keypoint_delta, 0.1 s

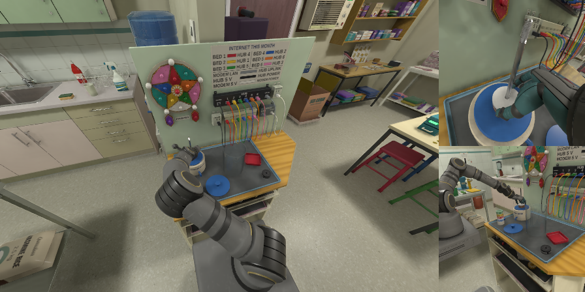R -159 632 589, -40 85 35, 66 0 75, 34, tips 13 7 105, 13 71 106, 6 37 57. Base. Head -18 44. Camera 766, 0 69 72, 100 0 0

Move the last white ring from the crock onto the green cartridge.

R500478501510499511490499488t500508500i500492499m500500498 B500500500 E501500
